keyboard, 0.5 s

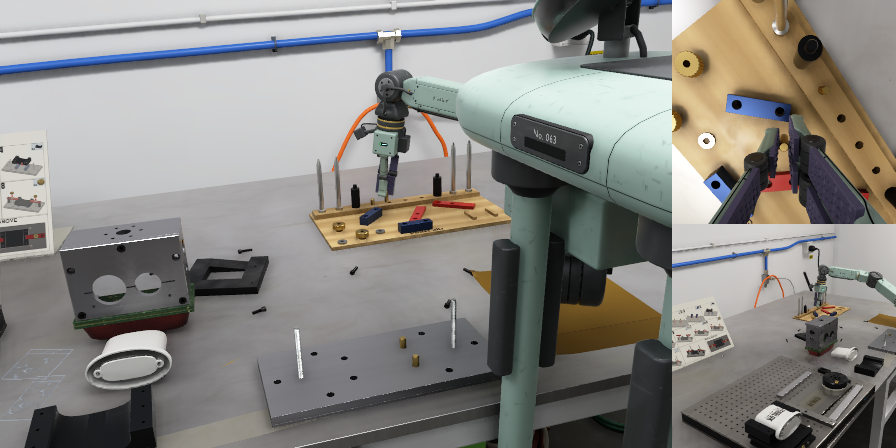R 89 434 1395, -13 99 7, 37 -2 93, 9. Base. Camera 516, -2 35 94, 100 6 0

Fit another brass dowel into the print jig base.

> a20 f1 s142 q17 x9
